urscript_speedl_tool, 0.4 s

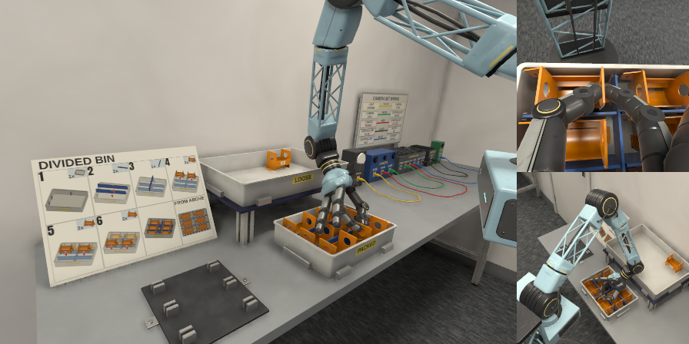R 306 368 753, 34 70 -63, -84 -7 -54, 0, tips 0 -11 175, 30 117 163, 0 9 177, -30 126 156. Camera 454, 1 28 96, 100 -4 0

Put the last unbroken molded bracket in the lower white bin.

speedl(in_tool([-0.013, -0.001, 0.012, -0.01, 0.00, -0.01]), a=5)
rq_move(255)
set_thumb([0.000, 0.000, 0.000])
set_index([0.000, 0.000, 0.000])
set_middle([0.000, 0.000, 0.000])
set_ring([0.000, 0.000, 0.000])
